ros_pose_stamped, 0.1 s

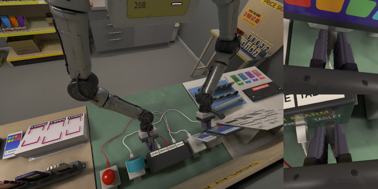R 360 -48 59, 71 2 -70, 3 -100 0, 14. L 349 328 59, 70 2 -72, 2 -100 0, 14. Base. Camera 502 -205 788, -54 24 -81, 30 95 8
right_pose: {position: {x: 0.3601, y: -0.0477, z: 0.0588}, orientation: {x: -0.922, y: -0.014, z: -0.387, w: 0.005}}
right_gripper: {position: 0.0143}
left_pose: {position: {x: 0.3485, y: 0.3284, z: 0.0585}, orientation: {x: -0.927, y: -0.012, z: -0.375, w: 0.003}}
left_gripper: {position: 0.0143}
base: {forward: 0.0000, left: 0.0000, turn_left: 0.000}

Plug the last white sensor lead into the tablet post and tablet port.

right_pose: {position: {x: 0.3721, y: -0.0478, z: 0.0597}, orientation: {x: -0.921, y: -0.013, z: -0.390, w: 0.006}}
right_gripper: {position: 0.0003}
left_pose: {position: {x: 0.3626, y: 0.3291, z: 0.0595}, orientation: {x: -0.926, y: -0.012, z: -0.378, w: 0.004}}
left_gripper: {position: 0.0003}
